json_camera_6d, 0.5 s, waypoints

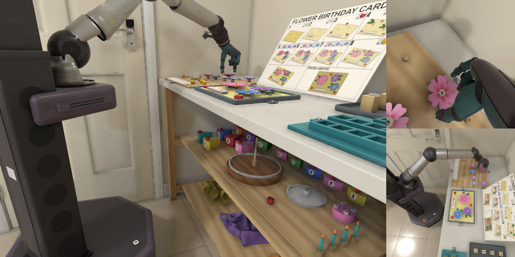R 185 -302 1141, 1 95 32, 79 -20 57, 50, tips 15 2 125, 15 92 126, 6 43 74, -10 40 66, -22 39 59. Base. Camera 901, 0 -95 -31
{"arm": {"position": [0.185, -0.302, 1.141], "rotation": [-0.608, -0.246, 0.755, 0.794, -0.201, 0.574], "gripper": 0.050, "thumb": [0.015, 0.002, 0.125], "index": [0.015, 0.092, 0.126], "middle": [0.006, 0.043, 0.074], "ring": [-0.010, 0.040, 0.066], "little": [-0.022, 0.039, 0.059]}, "base": [0.000, 0.000, 0.000]}

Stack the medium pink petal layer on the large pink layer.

{"arm": {"position": [0.185, -0.287, 1.147], "rotation": [-0.609, -0.245, 0.754, 0.793, -0.202, 0.575], "gripper": 0.050, "thumb": [0.015, 0.002, 0.125], "index": [0.015, 0.092, 0.126], "middle": [0.006, 0.043, 0.073], "ring": [-0.010, 0.040, 0.066], "little": [-0.022, 0.039, 0.059]}, "base": [0.000, 0.000, 0.000]}
